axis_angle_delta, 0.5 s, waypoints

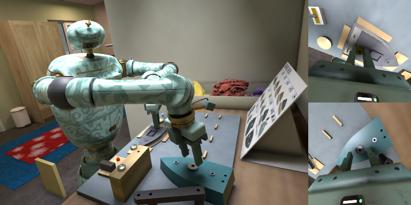R 681 -240 905, 8 15 -99, 87 -50 0, 44. L 437 8 862, 0 0 -100, 25 -97 0, 21. Base. Camera 824 -659 1226, -48 82 -31, 88 46 -13

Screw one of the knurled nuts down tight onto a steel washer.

right position: 0.0 0.1 0.0
left position: 0.0 0.1 0.0; rotation: 0.00 0.00 -1.00 67.5; gripper: 1.3
base: 0.0 0.0 0.0
